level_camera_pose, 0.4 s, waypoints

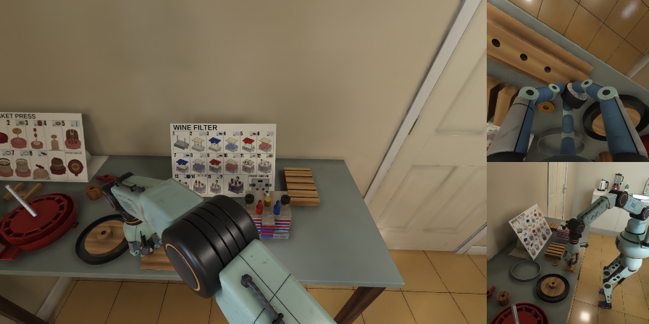R -290 656 379, 0 100 0, -100 0 4, 15, tips 0 -13 146, 14 8 146, -15 8 146. Base. Head 1 40. Camera 1567, 0 64 77, 100 0 0
R428664345500600500400500504015t500500500i500500500m500500500 B500500500 E500500

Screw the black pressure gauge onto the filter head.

R428660345501600500400501504000t500511495i485491491m514492492
